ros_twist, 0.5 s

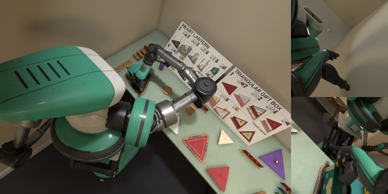R 345 -157 131, -1 1 -100, -92 38 2, 9, tips 6 30 106, 29 63 108, 6 45 71, -10 42 63, -22 40 57. L 223 305 240, 53 65 54, 3 62 -78, 96, tips 15 12 123, 21 -106 124, 4 -106 125, -13 -107 122, -28 -104 102. Base. Camera -99 -195 945, 40 0 -92, 22 -97 10

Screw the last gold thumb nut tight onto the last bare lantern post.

right_twist: {linear: {x: 0.000, y: 0.000, z: 0.000}, angular: {x: 0.00, y: 0.00, z: 0.00}}
right_gripper: {position: 0.000}
right_thumb: {thumb_x: 0.011, thumb_y: 0.013, thumb_z: -0.002}
right_index: {index_x: -0.012, index_y: -0.014, index_z: -0.005}
right_middle: {middle_x: 0.000, middle_y: 0.000, middle_z: 0.000}
right_ring: {ring_x: 0.000, ring_y: 0.000, ring_z: 0.000}
right_little: {little_x: 0.000, little_y: 0.000, little_z: 0.000}
left_twist: {linear: {x: 0.000, y: 0.000, z: 0.000}, angular: {x: 0.00, y: 0.00, z: 0.00}}
left_gripper: {position: 0.096}
left_thumb: {thumb_x: 0.000, thumb_y: 0.000, thumb_z: 0.000}
left_index: {index_x: 0.000, index_y: 0.000, index_z: 0.000}
left_middle: {middle_x: 0.000, middle_y: 0.000, middle_z: 0.000}
left_ring: {ring_x: 0.000, ring_y: 0.000, ring_z: 0.000}
left_little: {little_x: 0.000, little_y: 0.000, little_z: 0.000}
cmd_vel: {linear: {x: 0.000, y: 0.000}, angular: {z: 0.000}}
